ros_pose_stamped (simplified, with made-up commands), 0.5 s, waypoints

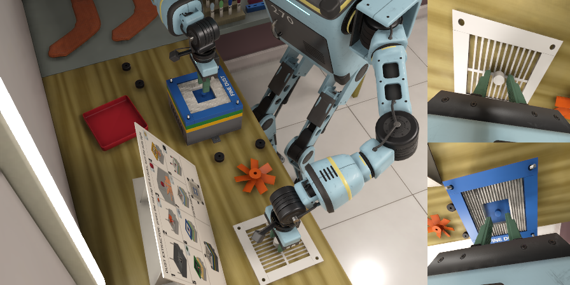R 428 -65 154, 0 -1 -100, -32 -95 1, 29. L 571 419 19, 0 0 -100, -32 -95 0, 36. Base. Camera 1068 720 1240, -39 -44 -81, -76 65 0
right_pose: {position: {x: 0.4278, y: -0.0651, z: 0.1541}, orientation: {x: 0.987, y: -0.160, z: 0.003, w: 0.003}}
right_gripper: {position: 0.0287}
left_pose: {position: {x: 0.5708, y: 0.4192, z: 0.0192}, orientation: {x: 0.987, y: -0.160, z: 0.000, w: 0.002}}
left_gripper: {position: 0.0358}
base: {forward: 0.0000, left: 0.0000, turn_left: 0.000}

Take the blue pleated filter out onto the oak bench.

right_pose: {position: {x: 0.4285, y: -0.0643, z: 0.1419}, orientation: {x: 0.987, y: -0.160, z: 0.003, w: 0.003}}
left_pose: {position: {x: 0.5708, y: 0.4186, z: 0.0323}, orientation: {x: 0.987, y: -0.160, z: 0.001, w: 0.001}}
left_gripper: {position: 0.0427}
base: {forward: -0.0001, left: 0.0002, turn_left: 0.000}
